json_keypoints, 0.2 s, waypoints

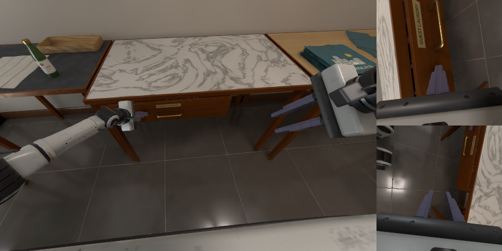R 376 -283 326, 41 18 -90, 91 1 42, 34. L 689 180 63, 67 -30 -68, -72 -1 -70, 0. Base. Head -5 52. Camera 144 -7 636, 62 -5 -79, -9 -100 0
{"right": {"points": [327.0, -304.3, 433.2, 351.4, -283.4, 314.5, 400.7, -282.8, 337.1]}, "left": {"points": [609.2, 215.6, 144.6, 682.3, 179.7, 55.9, 696.6, 180.0, 69.9]}, "base": [0.0, 0.0, 0.000], "head": [-0.089, 0.906]}

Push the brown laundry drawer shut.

{"right": {"points": [327.8, -304.3, 432.8, 352.1, -283.4, 314.0, 401.4, -282.9, 336.6]}, "left": {"points": [619.4, 216.3, 146.2, 694.0, 180.7, 58.7, 708.1, 180.9, 72.8]}, "base": [-0.1, 0.0, 0.000], "head": [-0.090, 0.906]}
